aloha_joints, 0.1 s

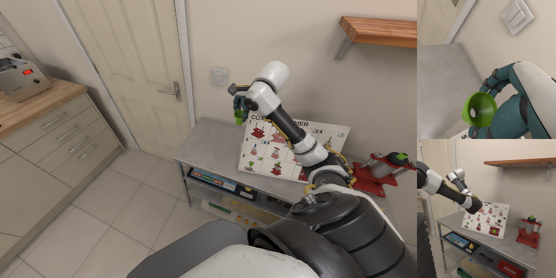R joints 18 52 129 42 -100 39, 440 -378 308, 0 0 -100, 97 -23 0, 48, tips 15 11 124, 24 74 125, 7 74 125, -10 43 56, -22 41 51. Torso joints 447. Base. Head -27 48. Camera 63 -38 698, 59 -30 -75, -45 -89 0
[0.311, 0.916, 2.243, 0.732, -1.749, 0.684, 0.50, 0.015, 0.011, 0.124, 0.024, 0.074, 0.125, 0.007, 0.074, 0.125, -0.010, 0.043, 0.056, -0.022, 0.041, 0.051, 0.447, 0.000, 0.000, 0.000, -0.471, 0.838]

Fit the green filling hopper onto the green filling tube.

[0.300, 0.938, 2.240, 0.746, -1.727, 0.695, 0.35, 0.016, 0.031, 0.122, 0.023, 0.063, 0.123, 0.006, 0.064, 0.122, -0.010, 0.042, 0.056, -0.021, 0.041, 0.051, 0.447, -0.002, -0.010, -0.050, -0.471, 0.838]
